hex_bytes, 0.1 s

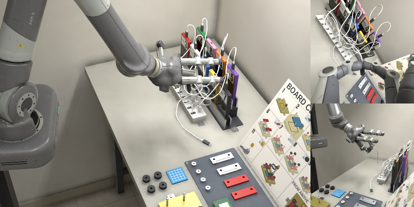R 116 1028 1253, 63 64 44, 77 -56 -30, 0, tips 0 -12 157, 30 126 156, 0 7 160, -30 127 155. Base. Camera 1251, 0 67 74, 100 -1 0

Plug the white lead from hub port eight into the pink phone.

9038278367838718B0FFF800800800800800800800800800800800800800800800
